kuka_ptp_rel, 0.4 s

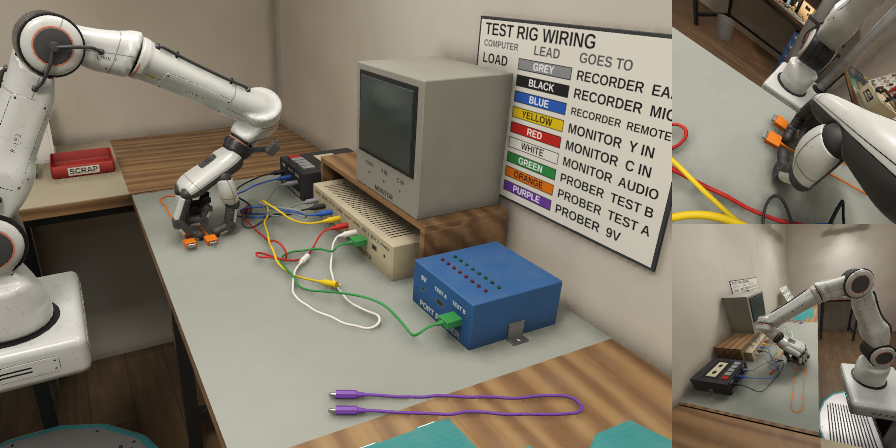R joints -7 20 99 -43 125 143, 451 28 -3, -4 -6 -100, -100 -2 4, 3, tips 24 49 154, 25 85 156, 9 62 105, -14 57 94, -30 55 84. Torso joints 355. Base. Camera 223 -1093 519, 39 83 -40, 90 -43 0

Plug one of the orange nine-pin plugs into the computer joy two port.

GRIP(0.0)
SET_thumb({thumb_x 0.0, thumb_y 5.8, thumb_z -0.6})
SET_index({index_x 0.3, index_y -7.4, index_z -0.3})
